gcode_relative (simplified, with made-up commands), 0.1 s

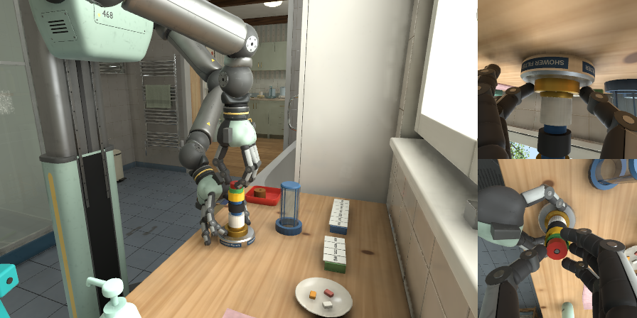R 518 -89 159, 0 0 -100, 100 -1 0, 28, tips 0 -23 145, 23 13 145, 0 23 147, -23 12 145. L 510 -88 36, 70 -34 -63, 44 90 0, 58, tips 0 38 144, 23 -78 145, 0 -37 147, -23 -78 145. Base. Camera 773 -702 385, -36 90 -25, 93 38 0

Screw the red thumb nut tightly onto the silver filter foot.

T1 G91 G1 X3.3 Y3.0 Z11.2 A0.0 B0.1 C4.5 S42.6
T1 M100 (thumb) 0.0 -5.4 -1.0
T1 M100 (index) 0.0 4.7 0.0
T1 M100 (middle) 0.0 2.6 -1.0
T1 M100 (ring) 0.0 5.9 0.0
T2 G91 G1 X-2.0 Y0.3 Z0.1 A0.1 B0.0 C2.1 S74.3
T2 M100 (thumb) 0.0 3.1 -0.1
T2 M100 (index) 0.0 -6.0 -4.0
T2 M100 (middle) 0.0 -4.4 -0.9
T2 M100 (ring) 0.0 -8.0 -5.0
